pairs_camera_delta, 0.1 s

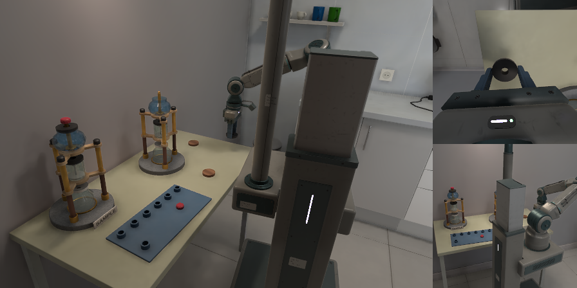R 72 -50 1347, -5 90 44, -35 40 -85, 56. Base. Camera 622, 4 -90 -44

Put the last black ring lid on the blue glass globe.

position x=-25 y=-37 z=-34 rotation rx=-0.1 ry=+0.0 rz=+0.1 grip=-9 | base forward=+0 left=+0 turn_left=+0.0
